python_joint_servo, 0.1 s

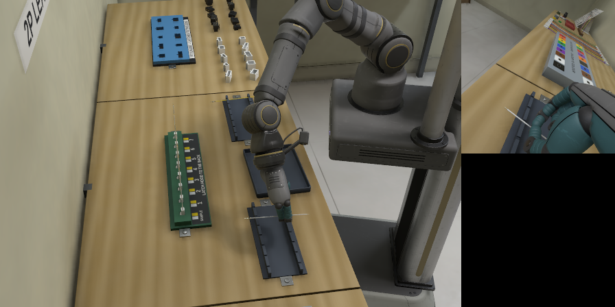R joints -26 49 39 86 13 36 -51, 261 475 859, -27 -3 -96, -12 99 0, 0, tips 15 33 90, 16 42 92, 5 37 56. Torso joints 502. Base. Camera 258 1247 1647, 12 -77 -63, -99 -16 0
arm.servo_j([-0.459, 0.847, 0.681, 1.494, 0.235, 0.631, -0.897])
arm.gripper.move(0.000)
arm.move_thumb(0.015, 0.033, 0.090)
arm.move_index(0.016, 0.042, 0.092)
arm.move_middle(0.005, 0.037, 0.056)
torso.move(0.502)
base.move(0.000, 0.000, 0.000)

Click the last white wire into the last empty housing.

arm.servo_j([-0.217, 0.835, 0.726, 1.558, 0.389, 0.726, -0.860])
arm.move_thumb(0.015, 0.039, 0.088)
arm.move_index(0.017, 0.037, 0.088)
arm.move_middle(0.005, 0.037, 0.054)
